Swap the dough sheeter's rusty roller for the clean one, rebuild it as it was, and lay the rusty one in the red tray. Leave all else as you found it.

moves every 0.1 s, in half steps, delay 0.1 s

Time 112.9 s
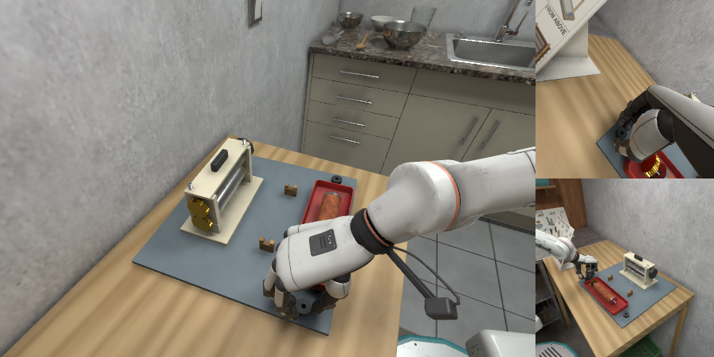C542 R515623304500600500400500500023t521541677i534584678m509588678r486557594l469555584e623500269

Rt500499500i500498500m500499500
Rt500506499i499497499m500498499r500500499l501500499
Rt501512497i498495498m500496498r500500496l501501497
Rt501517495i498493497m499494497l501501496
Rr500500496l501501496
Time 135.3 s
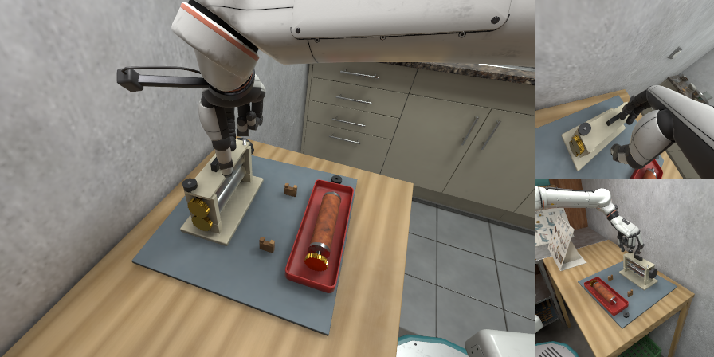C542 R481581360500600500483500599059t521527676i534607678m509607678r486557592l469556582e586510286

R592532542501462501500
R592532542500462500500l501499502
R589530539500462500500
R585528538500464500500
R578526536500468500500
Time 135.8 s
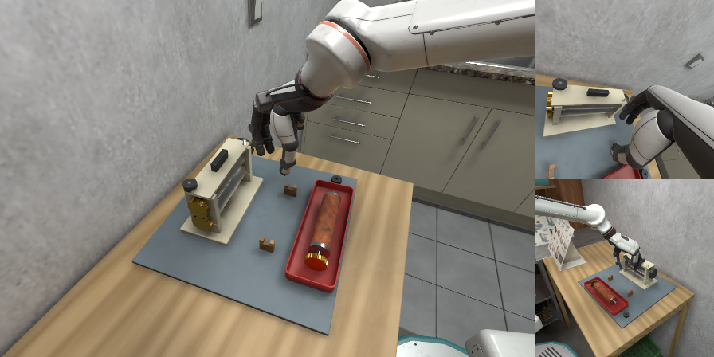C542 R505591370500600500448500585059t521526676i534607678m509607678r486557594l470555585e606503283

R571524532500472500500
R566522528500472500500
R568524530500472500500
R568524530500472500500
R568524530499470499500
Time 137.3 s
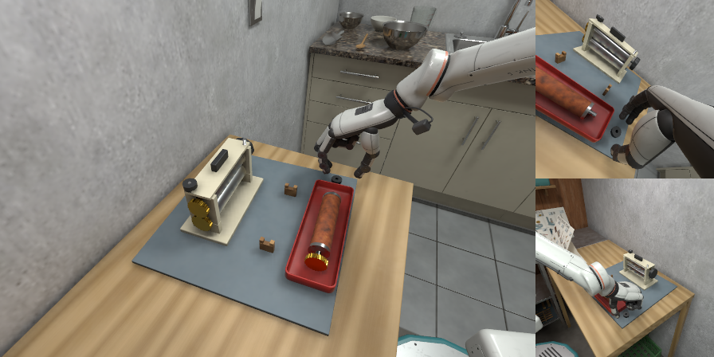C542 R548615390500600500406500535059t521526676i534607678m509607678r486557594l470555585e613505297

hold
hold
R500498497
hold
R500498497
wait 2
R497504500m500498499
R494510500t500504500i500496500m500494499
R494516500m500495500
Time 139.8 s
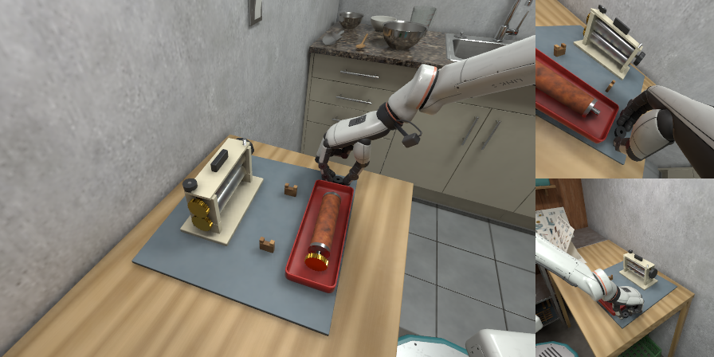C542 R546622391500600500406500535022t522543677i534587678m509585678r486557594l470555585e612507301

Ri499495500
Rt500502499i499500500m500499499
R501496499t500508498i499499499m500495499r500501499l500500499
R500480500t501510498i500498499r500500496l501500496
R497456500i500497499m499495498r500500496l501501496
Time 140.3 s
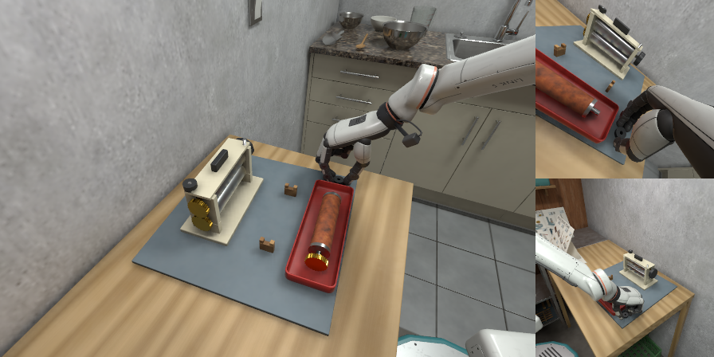C542 R546622391500600500406500535021t521542676i533585678m509584678r486557593l470555585e612507301

R490426499t500510498i499496499m499494498r500500496l501501496
R477404498t500510497i499495498m499494497r500500496l501501496
R450396498500502500500t500511497m500494497r500501496
R425406496t501513497i499494498m500493497r500501496l500501497
R401426496500504500500t501514496r500501496l500501497
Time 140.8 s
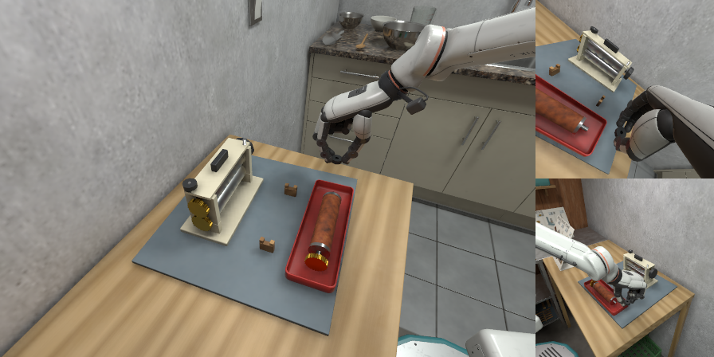C542 R541602391500600500406500535019t521544676i534584677m509583678r486557586l470557578e613504295

R387444496500504500500t501513497i499495499r500501496l500501497
R379458495500504500500t501511497i499496499m500494498r500501496l500501497
R378464494501504501500t501512497i499495498r499501497
R379466495503506503500t501514497i499494498m500493497r499502498l500501498
R382466495502506504500t501514496i499493498m499492496
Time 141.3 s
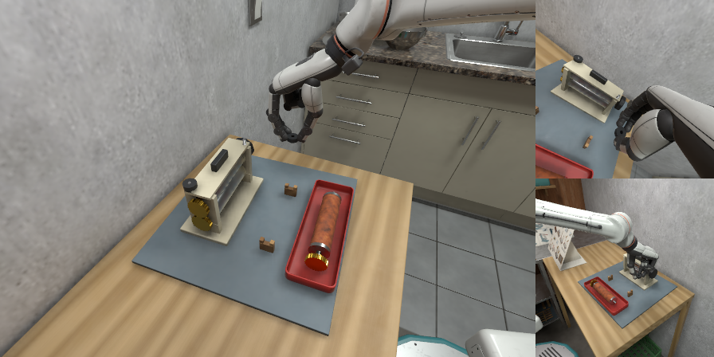C542 R507586390501600499408502539019t521544676i534584677m509584678r486559580l469559573e599510301

R398474493r500502499
R423486495500502503500
R453504498
R482520499
R499518499503500503500
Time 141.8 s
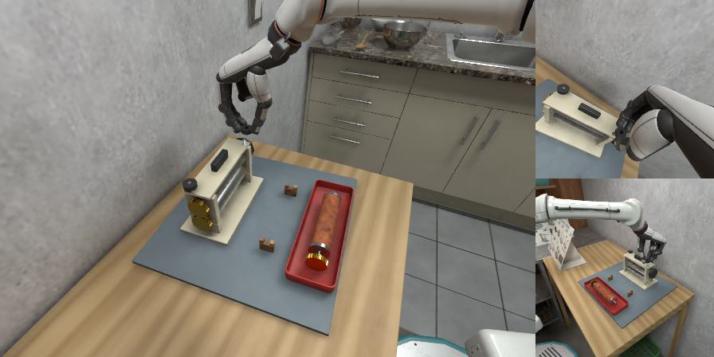C542 R486582389501600499409502542018t521544676i534584678m508583677r486561579l469559572e589516306

hold
R501498499
hold
hold
R500500500
R499502501
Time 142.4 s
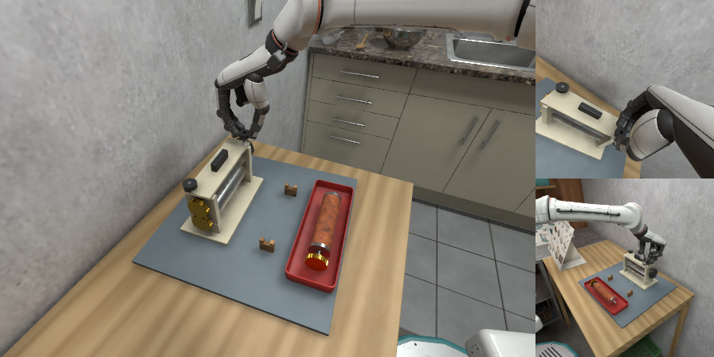C542 R485585389500600500409500542018t521544676i534584678m508583677r486561579l469559572e589516306

R500506500
R501508499
R503508497
R501510499t500514496m500493497
R501508499
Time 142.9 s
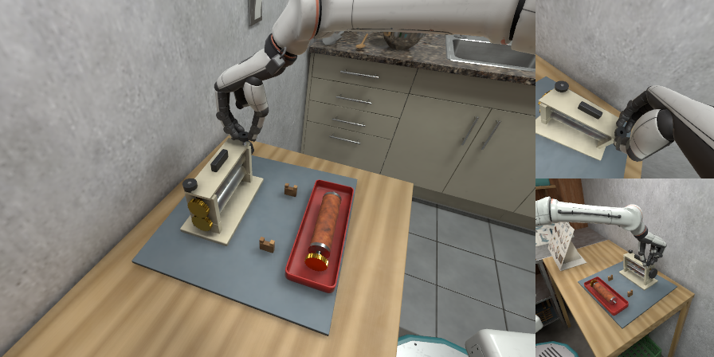C542 R484587390500600500409500542018t521544676i534584678m508583677r486561579l469559572e588517306

R503506497
R503502497
hold
R501500499
hold
Rt500511497i499495498m500495498
Rt500504499i500498499m500498499
R500498500t500499500i500501500m500501500
R493500505t500499500i500502500m500501500
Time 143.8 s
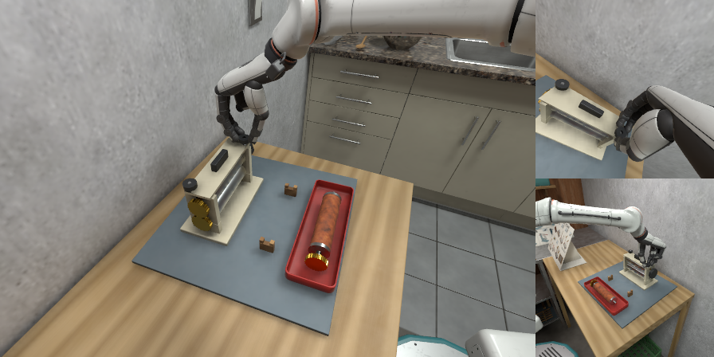C542 R484589390500600500409500542019t521543676i534584677m509583677r486561579l469559572e588517306

R485500505t500499500i500502500m500502500
R477500498t500500499i500503500m500503500
R473500488t500500499i500507500m500508500r500499502l500499502
R468500490t502500499i500511501m500512501r500496504
R466500499r500498508l500499506
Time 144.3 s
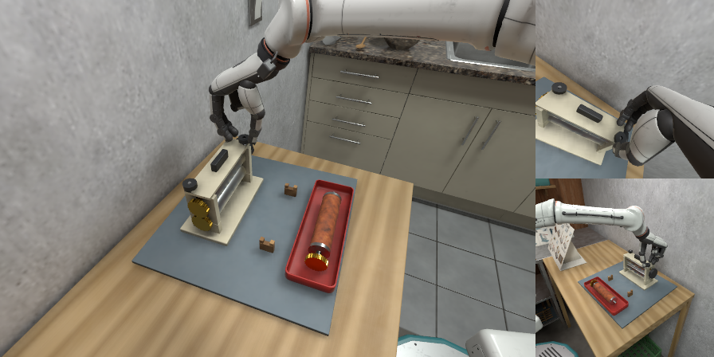C542 R481589390501600500409501542037t518530677i534588677m509587677r486560580l469559572e585519308

R471500511t503508498r500499506l502496506
R478500521t501513498i499501500r500500504l501498507
R490498529500498503500t497516498r500500503l501499506
R503498532t492516498r500500503
R517498532t488511499r500500503
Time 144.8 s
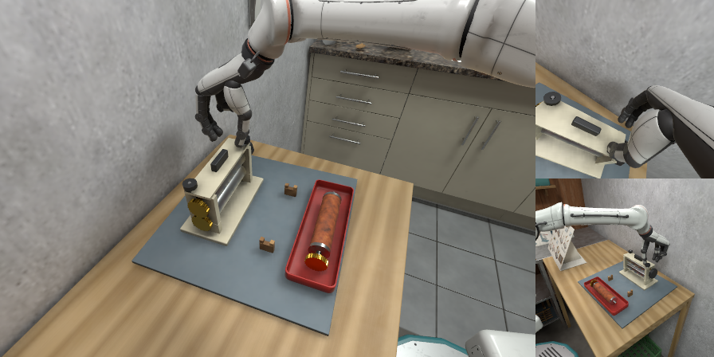C542 R474589391501600499409501542045t531531676i534597678m509597678r486558589l470555582e580524311

R527498527t485503500r500500503l500500501
R525496515t487494501r500500503
R517498502t492489502
R513498495t497488502
R511496497t500491502
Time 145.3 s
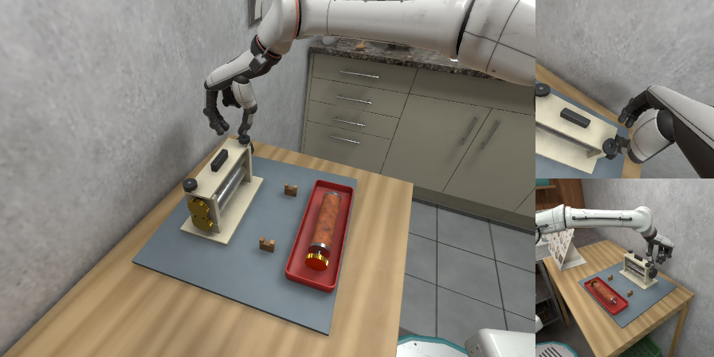C542 R478589397500600499409500542034t515542675i533597678m509597678r486557593l469555584e581525313

R511496497t503491501
R512498492t504493501
R514498485t505494501
R513496477500498500500t506497501
R507496471t506499501
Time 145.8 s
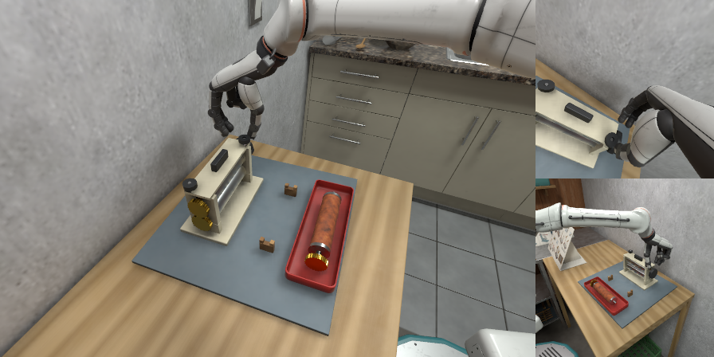C542 R481589395500600499409500541045t516531677i533597678m509597678r486557594l469555584e584522312

R497498470t506501500
R486498474t506502500
R478496480t505504500
R474496493t505506499
R473498503t503508499
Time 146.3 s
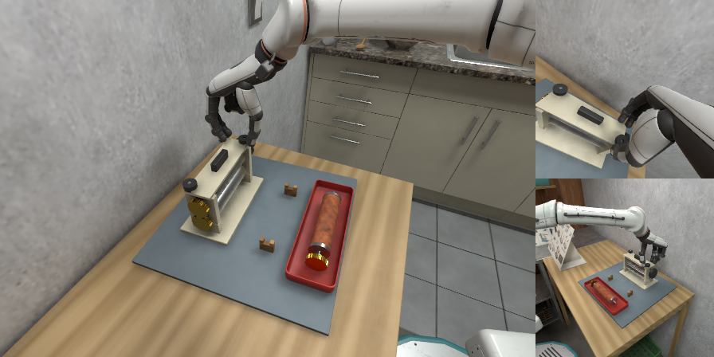C542 R479589389500600499409500541049t522526678i533597678m509597678r486557594l469555584e584520308

R478498515t500510498
R485496525t497511498
R498498528501498501500t494509499
R510498531t491507499
R521498530503498500500t487504500
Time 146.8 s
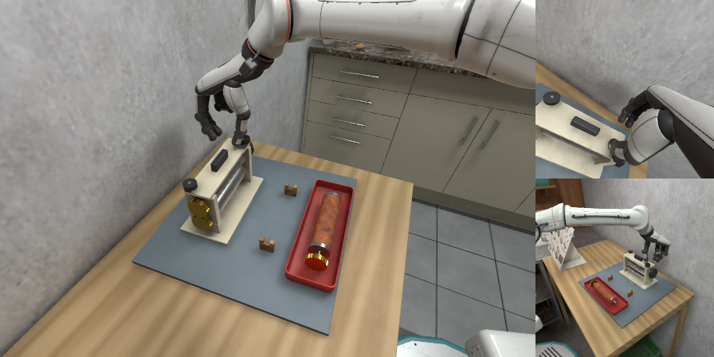C542 R473589392500600498409501541040t532535676i533597678m509597678r486557594l469555584e580525312

R529498524t485497500
R527498512t488490502
R520500499t492485502
R514498494t497486502
R511498494t501488502
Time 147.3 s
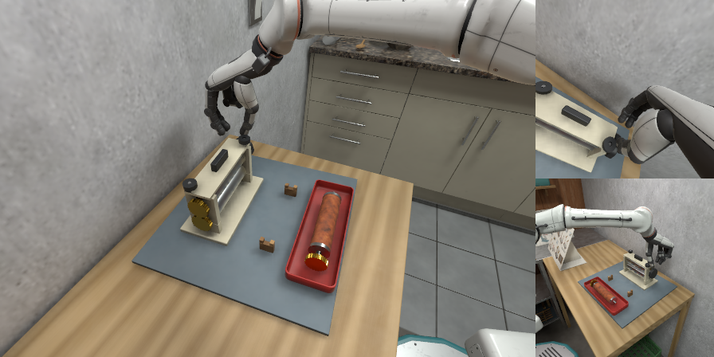C542 R478589397500600500408500540035t515541675i533597678m509597678r486557594l469555584e582524313

R511498494t504491502
R510498493t505495501
R511496485t505498500
R509498476500498500500t505500500
R502496472t504503500
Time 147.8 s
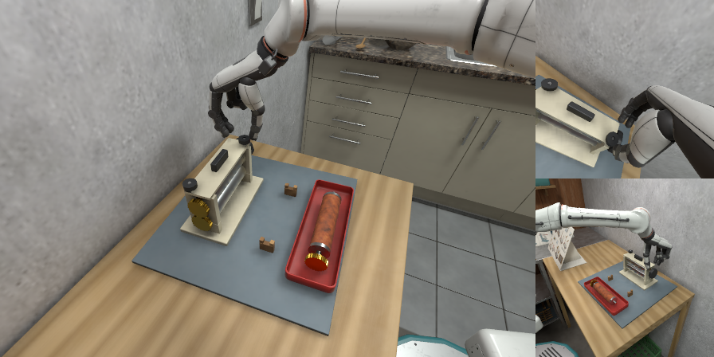C542 R481589395500600499408500540048t518528677i533597678m509597678r486557594l469555584e584522311

R492496473t504504500
R482498478t504505500
R475498485t504507499
R473498497t504509499
R475498510t502512499
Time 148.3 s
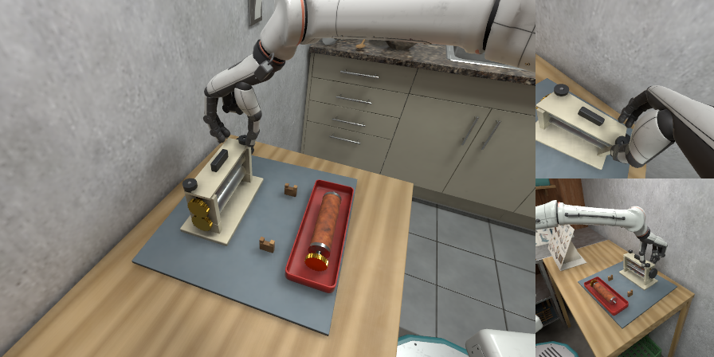C542 R478589389500600499408501539051t522525678i533597678m509597678r486557594l469555584e584520309

R481498521t499513498
R491498527501498501500t495513498
R504498531t493509498
R517498532t488507499
R528498526t487500500
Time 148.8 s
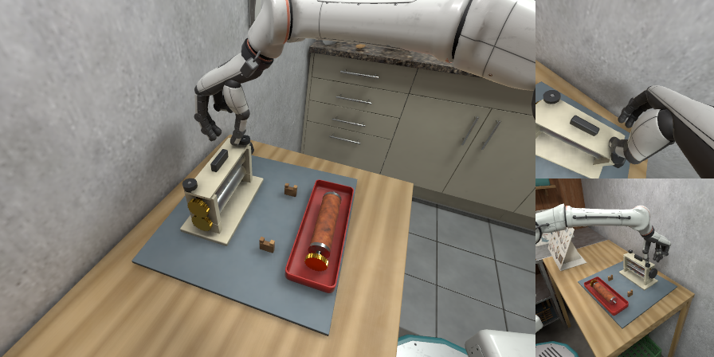C542 R473590392500600499408501539035t531540675i533597678m509597678r486557594l469555584e580526313

R532500513t490493501
R531500499t493487502
R529498486500498500500t497485503
R520498475t501486503
R509498470t504489502
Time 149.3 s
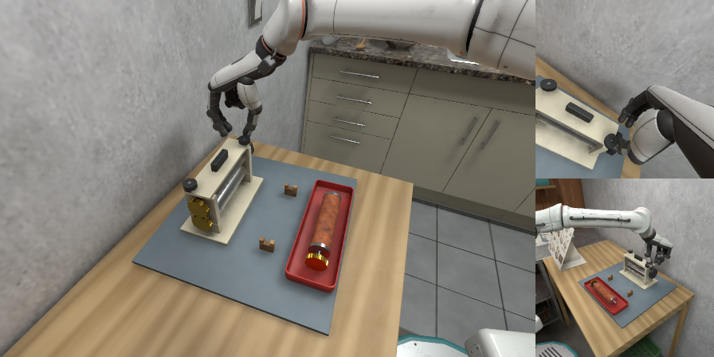C542 R481589395500600500408500538039t514537676i533597678m509597678r486557594l469555584e585521311

R497498470t506493501
R488498475t507497500
R478498483t507501500
R474498490t506504500
R473498503500498500500t505508500
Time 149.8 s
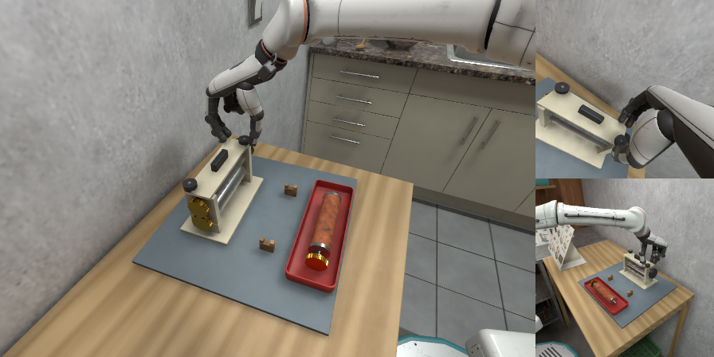C542 R479589389500600500407500538052t519524677i533597678m509597678r486557594l469555584e584520309

R477498514t503511499
R487498523t499514499
R497498530t495516498
R510498534t491514498
R520498532t488508499
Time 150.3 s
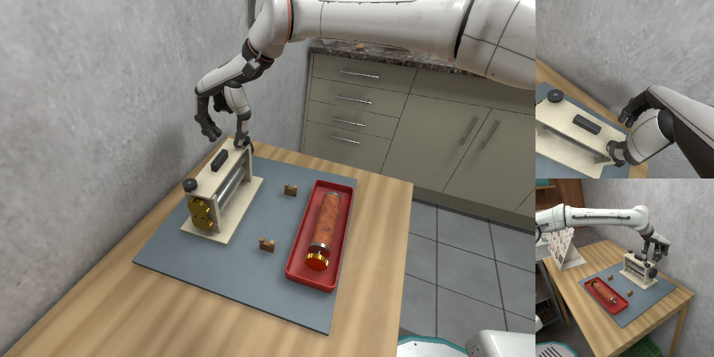C542 R473589391500600499407501538043t533533677i533597678m509597678r486557594l469555584e580525312

R524498525t485500500
R520498510t487492501
R516500501t490488502
R513498498t494486502
R513498498t499487502
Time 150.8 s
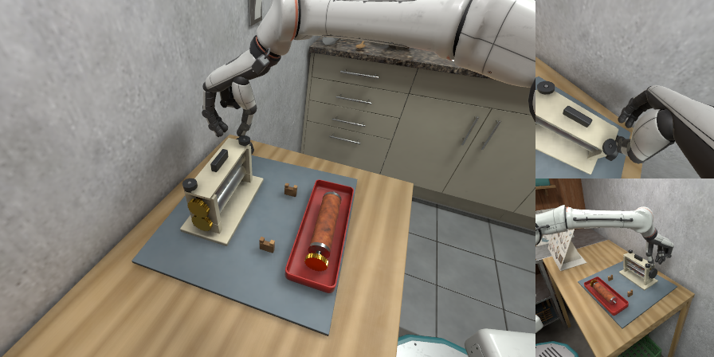C542 R477589396500600499407500537033t516543675i533597678m509597678r486557594l469555584e581525314

R514500497t502488502
R517498491t504491501
R518496481t505496501
R514498473500498500500t505499500
R510496471t505501500
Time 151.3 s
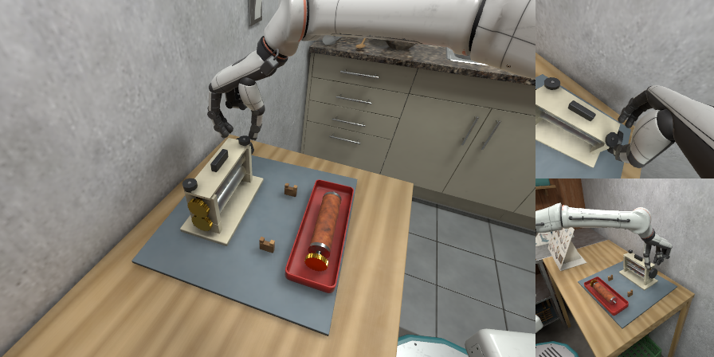C542 R481590394500600500407500537048t517528677i533597678m509597678r486557594l469555584e584522312

R519496477t503504500
R531498485t502505500
R524498492t500505500
R510498495t500504500
hold
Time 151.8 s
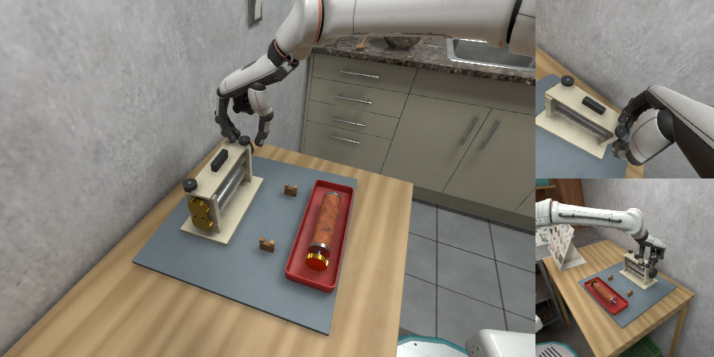C542 R486589389500600500407500536043t521533677i533597678m509597678r486557594l469555584e589517307

hold
hold
hold
R503496500
hold
R504498498
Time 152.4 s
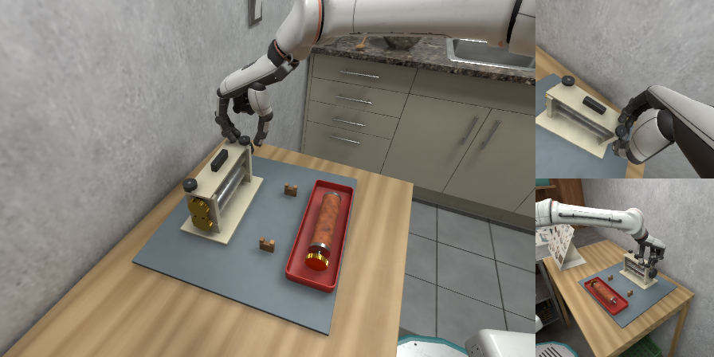C542 R486589389500600500407500536041t522535677i533597678m509597678r486557594l469555584e588517307

hold
hold
hold
R486496503
R471494505
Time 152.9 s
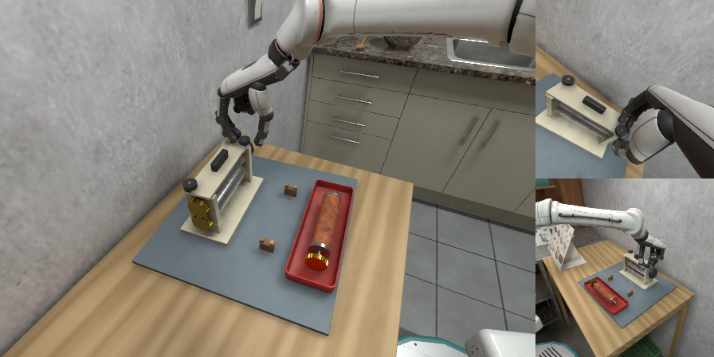C542 R485589390500600500407500536041t522535677i533597678m509597678r486557594l469555584e588518308

R469496496
R475496485
R474496487t502506499
R472498496t502509499
R473500505t502513498
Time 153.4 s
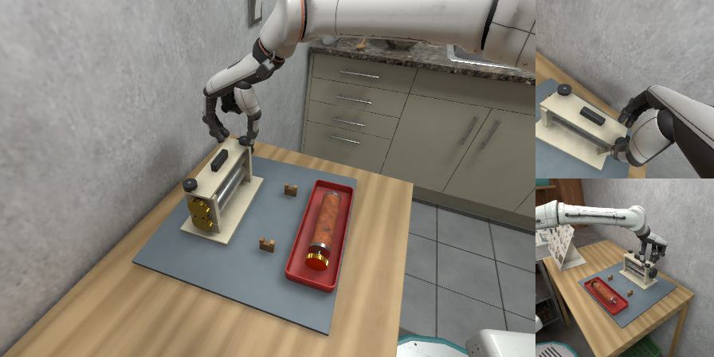C542 R478589388501600499407501536050t521526678i533597678m509597678r486557594l469555584e584520309

R478500515t499516498
R484500526501498501500t497516497
R490500532t493511498
R485500525t492504499
R478498507t498497501
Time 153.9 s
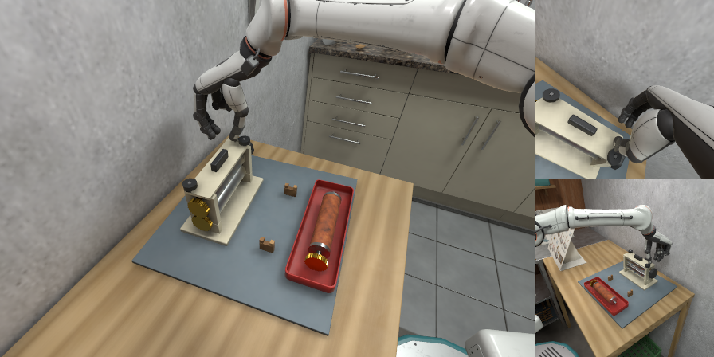C542 R472589393501600499407501536033t521543675i533597678m509597678r486557594l469555584e579527314

R489498471t500493501
R510496442t501493501
R542494443
R565494468
R571498508
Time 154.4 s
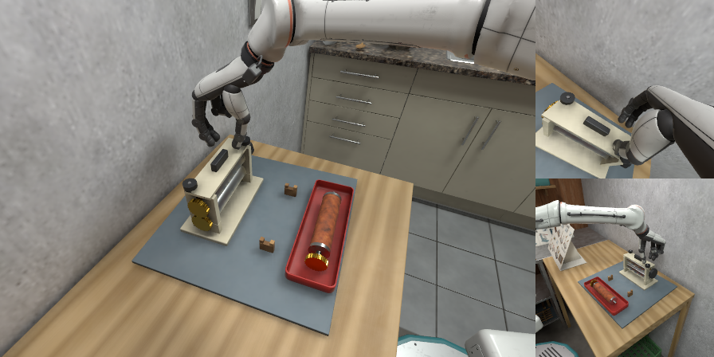C542 R477589384500600500407500536040t521536676i533597678m509597678r486558594l469555584e585518306

R561498534
R535500530
R513500509
hold
hold
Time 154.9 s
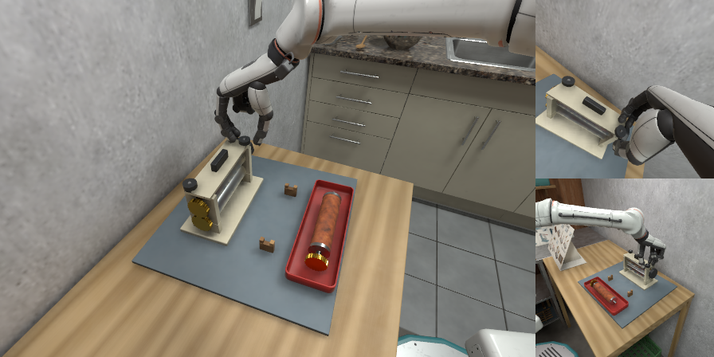C542 R485589389500600500407500535040t521536676i533597678m509597678r486558594l469555584e588517307

R501500499500492500500t500503500i500497500m500497500
R501500499500486500500t500505500i500494500m500495500
R501502499500484500500m500495500
R501500499501486501500t500504500i500494500m500495500
R503500500500492500500t500503500i500494500m500495500
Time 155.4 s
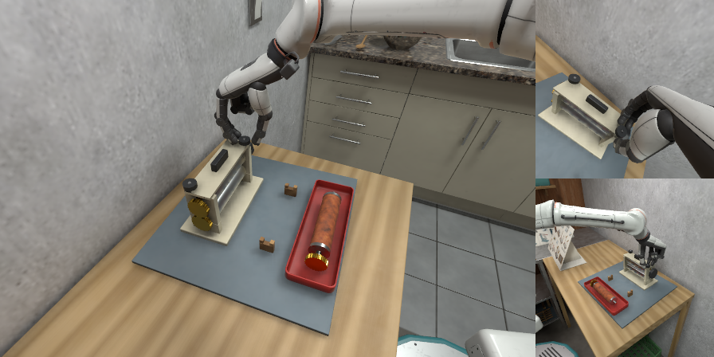C542 R485590389500600500403500525029t521541676i533590678m509591678r486558594l469555584e588519309

Rt500504500i500494500m500495500
Rt500504500i500499499m500494499
Rt500504500m500499499
Rt500504500
Rt500502499i500495499m500497499
Rt501507498i499492499m500493498r500500496l501501497
